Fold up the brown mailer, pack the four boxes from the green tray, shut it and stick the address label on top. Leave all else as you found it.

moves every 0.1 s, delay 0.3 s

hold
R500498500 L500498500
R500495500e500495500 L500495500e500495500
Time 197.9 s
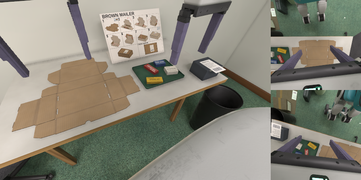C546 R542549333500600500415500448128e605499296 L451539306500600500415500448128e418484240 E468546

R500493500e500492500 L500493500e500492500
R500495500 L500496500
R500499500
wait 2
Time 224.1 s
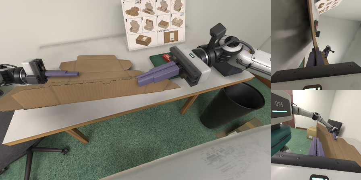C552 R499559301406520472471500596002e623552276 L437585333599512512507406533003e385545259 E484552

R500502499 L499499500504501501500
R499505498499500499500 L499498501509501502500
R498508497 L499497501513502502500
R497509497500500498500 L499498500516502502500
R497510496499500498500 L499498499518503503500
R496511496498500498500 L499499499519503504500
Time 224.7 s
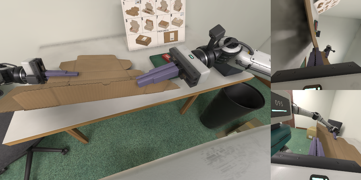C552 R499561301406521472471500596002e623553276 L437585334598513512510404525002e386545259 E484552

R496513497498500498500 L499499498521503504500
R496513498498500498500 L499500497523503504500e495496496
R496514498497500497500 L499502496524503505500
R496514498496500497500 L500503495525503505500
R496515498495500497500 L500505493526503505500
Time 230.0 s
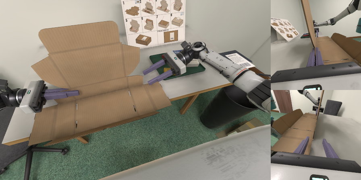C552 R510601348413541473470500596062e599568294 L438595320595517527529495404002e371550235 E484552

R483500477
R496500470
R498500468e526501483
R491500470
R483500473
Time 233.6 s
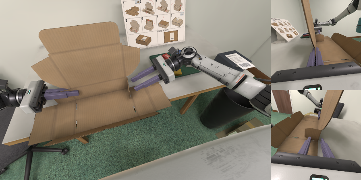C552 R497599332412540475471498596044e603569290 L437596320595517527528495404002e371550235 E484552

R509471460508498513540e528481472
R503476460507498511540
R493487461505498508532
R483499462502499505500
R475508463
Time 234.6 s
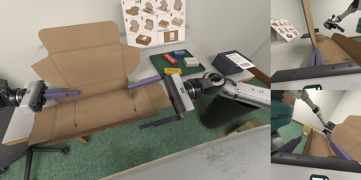C552 R494584291404518477473469591128e622565268 L438595320595517527528495404002e371550235 E484552

R490500524488500496500
R492494527485500495500
R493492526486500495500
R493492524488501496500
R493494522490501497500 L501502499
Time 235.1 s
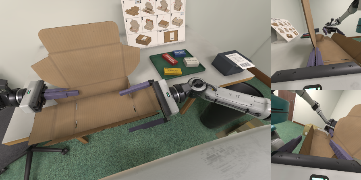C552 R487591296405518475471481594128e615571274 L437595320595517527528495404002e371550235 E484552

R494498518493500498500
R497504510
R499508503
R500511501
R501513501
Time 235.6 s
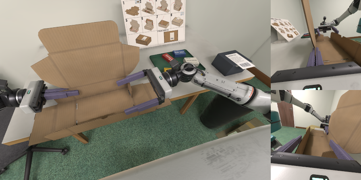C552 R484588308406519470470503595128e607573283 L437595320594517528529495405002e371550234 E484552

R501515501498501499500
R501516501
R501516501
hold
hold
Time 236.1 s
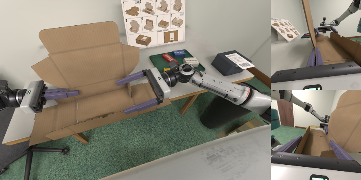C552 R483589309406518471471499596128e606574283 L437595321594517529530496405002e371550235 E484552

L501502499498501499540
L501502500498501499540
L501502500498502499540
L501502500498502499540
L500502500499501499536
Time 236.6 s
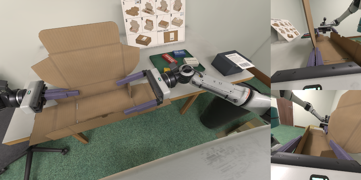C552 R483590309406518472471497596128e606574283 L437595320594517529530496405002e370550234 E484552

hold
L500500502
hold
L498501501
L481502496499500502500
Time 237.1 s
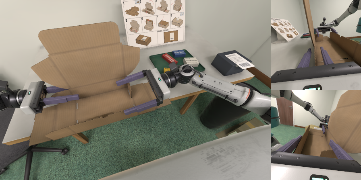C552 R483590309406519472471497596127e606574283 L438596320595517528529495404044e371550235 E484552

L460503491500500505500
L449503487501500506500
L448503487501500506518
L453505497500500507500e499491503
L461508511498500509500e505494517
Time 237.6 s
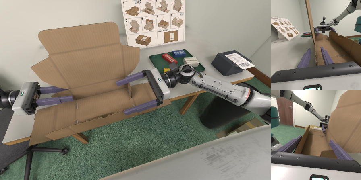C552 R483590309406519472471497596127e606574283 L429596318594520528529496404044e370549232 E484552

L475511526497500511500e511497530
L488514537496500512500e518500539
L509510533497500509500e513500529
L527506520e504497509
L529503500
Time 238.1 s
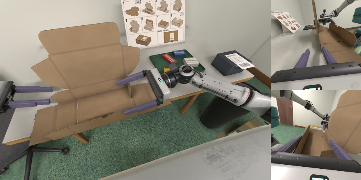C552 R483590309406519472471497596127e606574283 L406600321589537527529500404062e373546241 E484552

L522501483
L519501477500500500500
L522501478
L527501485
L530501492500500500482
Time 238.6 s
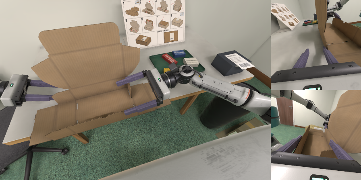C552 R483590309406519472471497596127e606575283 L416602324587542527530500404062e371544238 E484552

L532501501
L531500508
L530500512e505499515
L531500515500500499460
L523500512500500499460
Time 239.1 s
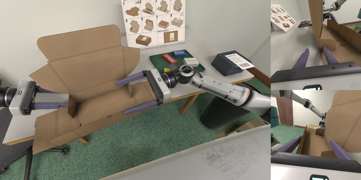C552 R483591309406519472471497596128e606575283 L430602317586543527530501404054e368543230 E484552

L513500506499500499477
hold
hold
hold
hold
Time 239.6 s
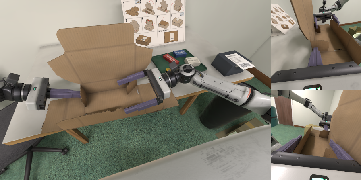C552 R484591311406520474473498596128e607574283 L439602321586543527530500404000e370543236 E484552

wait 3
L507500501500501499540
L507500501500501499540
L507501502500501499540
L507501502500501499540
L507500501500501499530
L506500502500500500500
L503500502
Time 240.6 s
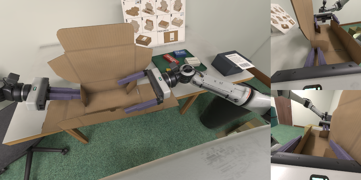C552 R484591311406520474473498596128e607574283 L439602321586543527530500404025e370543235 E484552

L491500495
L475500487
L461499481
L458497479
L467498470
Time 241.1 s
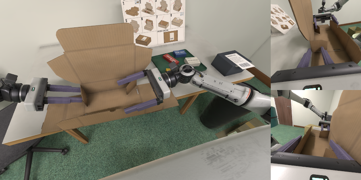C552 R484591310406519473473498596128e606574283 L437602319587543526529500404044e369543234 E484552

L479500459
L486501452
L489501450500501500518
L494502450
L499502451499500499500
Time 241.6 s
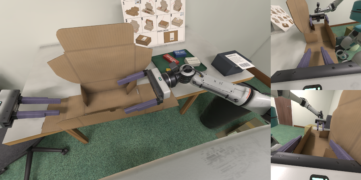C552 R484591310406519473473498596128e607574283 L420600302586543527530500405044e365541218 E484552

L505503450
L511503451
L516503455
L519502462e509494468
Re498502501 L524501481500501500500e505500483
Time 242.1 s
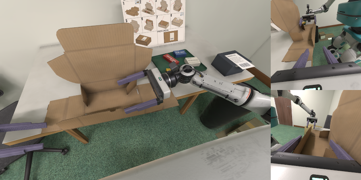C552 R484591311406519473473498596128e607574283 L420601274586542527530500405062e365536193 E484552

L530501501
L522501508
L509501504
hold
hold
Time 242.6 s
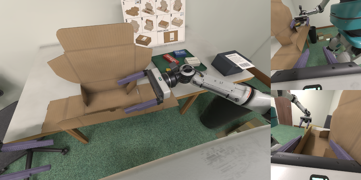C552 R484591310406519473473498596128e607573283 L433602263587542527529500404062e367534181 E484552

hold
hold
L499501501
L499502502
hold
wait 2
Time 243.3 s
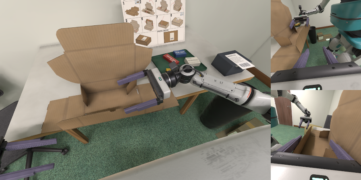C552 R484591310406519474473498596128e607573283 L434602263587542527529500404062e367534181 E484552

L509500517500504500500
L516500533500507500500
L512500537499506500500
L505501533
L505501530
L510500529
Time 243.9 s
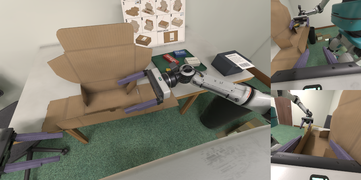C552 R484591310406519473473498596128e607573283 L438602272588542521523500403062e364537196 E484552

L517500525
L523501521501499500482
L527501514
L528501508
L528501503
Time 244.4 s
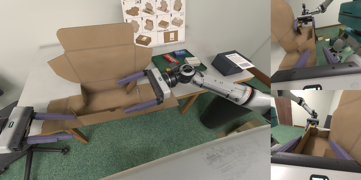C552 R484591310406520473473498596128e607573283 L442602286588543520522499402062e364540209 E484552

L525500501e501498512
L515500500e501499508
Le500499502
hold
L499501501500500500460
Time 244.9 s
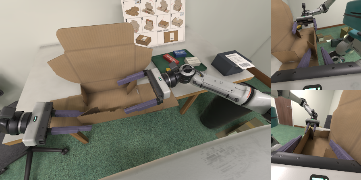C552 R484591310406520473472498596128e607573283 L457602290588542521523500403044e365541217 E484552

L499501501499500500460
L499501500499500500460
L500501500
L500501500500500500462
hold
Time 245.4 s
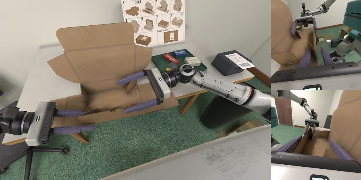C552 R484590310406520473472498596128e607573283 L458602290588543521523500403044e365541218 E484552

hold
hold
hold
hold
R499508496
R499504496
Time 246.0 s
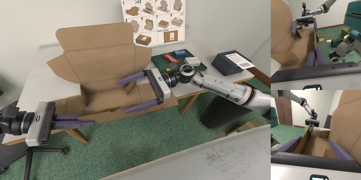C552 R484590310406519473472499596128e607573283 L458602290588543521524499403008e365540217 E484552

R499501496 L497501497
R499499496 L494501494501500500500
R499499498 L492501491500499500500
L491501489499499500500
L491501489499499500500
L491501490
L491501490499500500500
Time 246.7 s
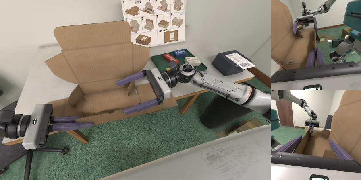C552 R483589308406519472471501596128e607573283 L456602288587542524526501404008e364540212 E484552

L491501490499500500500
L494501492
hold
L499501497500502500500
hold
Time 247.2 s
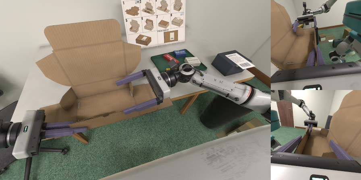C552 R483588308406519471471502596128e607573284 L453602284586542527530500405007e364539206 E484552

hold
L500500500500500500500
hold
hold
hold
L500500501500500500500
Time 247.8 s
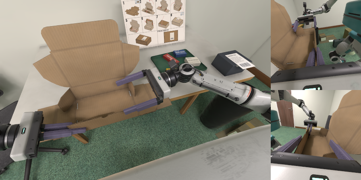C552 R483589308406519471471502596128e607573284 L452602283586542528531500405007e364539205 E484552

hold
hold
hold
L500500500500500500537
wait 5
L500501501
R501505501 L488501500500503500500
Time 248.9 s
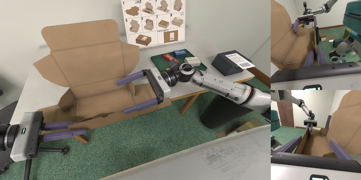C552 R483589309406519471471502596128e607573284 L452602283586542529532500405029e364539205 E484552

R501506501 L469500498
R501508501 L455498497
R501509501 L450496495
L449498501
R501508502 L450500512500501500518
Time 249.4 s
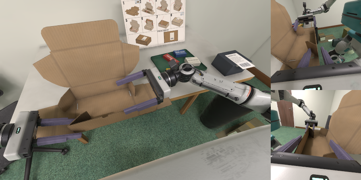C552 R483589309406519471470502596128e607573284 L446602283587543526529500404044e364539203 E484552

L457501525
L468502537
L477503546e501504546
L482503552e505506552
L485502554e510508550
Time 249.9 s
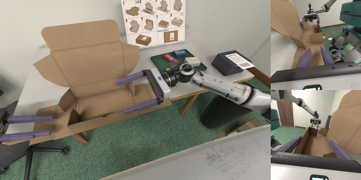C552 R483589309406519471471500596128e607573284 L419601287587542526528500404046e364538203 E484552

L488503551e514510551
L500503544
L518503534
L521502521
L511501509500499500500
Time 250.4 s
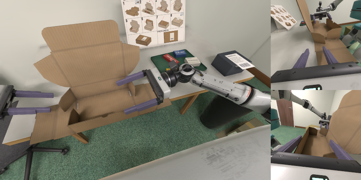C552 R483589309406519471471500596128e607573284 L409602313587542525528500404062e368543230 E484552

hold
hold
hold
hold
L500501500
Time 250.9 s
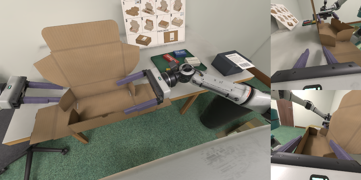C552 R483589309406519471471500596128e607573284 L415602323587542526528500404062e371545238 E484552

hold
hold
L502501500
L509501493500499500500
L517501487
L522501486500499500500
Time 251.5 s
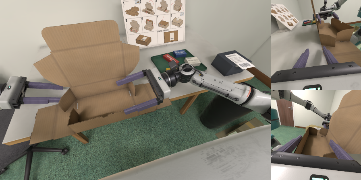C552 R483589309406519471471500596128e607573284 L415602322587542526529500404062e371545237 E484552

L525501489
L526501495
L526500500499500500482e500496502
L526500506
L524500510
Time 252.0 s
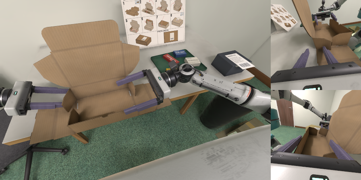C552 R483589309406519471471500596128e607573284 L427602316586542528530500405062e368543229 E484552

L521501513
L519501513
L511501508
hold
hold
